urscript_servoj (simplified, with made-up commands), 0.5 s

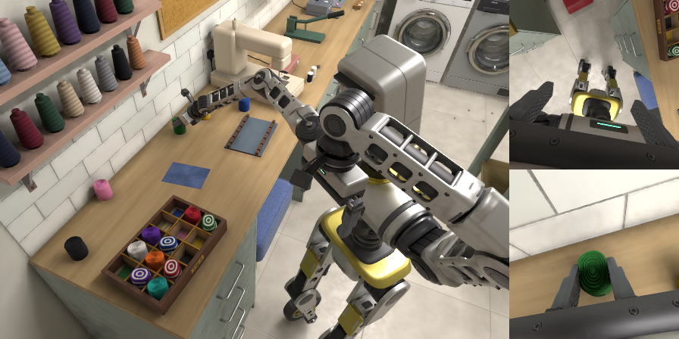R joints 64 97 -107 59 -101 12 45, 274 -840 54, 41 -62 -67, -84 -55 0, 36. L joints 157 26 -102 93 -29 106 -111, 267 83 482, 0 0 -100, 0 -100 0, 110. Torso joints 470. Base. Camera 582 379 993, -34 -61 -71, -88 48 1
right: servoj([1.1150, 1.6849, -1.8591, 1.0262, -1.7613, 0.2023, 0.7875])
right: rq_move(172)
left: servoj([2.7460, 0.4504, -1.7869, 1.6202, -0.5011, 1.8417, -1.9356])
left: rq_move(0)
set_torso([0.470])
set_base([0.000, 0.000, 0.0000])

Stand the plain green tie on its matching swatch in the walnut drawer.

right: servoj([1.1454, 1.7558, -1.7603, 1.1407, -1.9070, 0.3149, 0.8557])
right: rq_move(173)
set_base([0.000, 0.000, 0.0004])
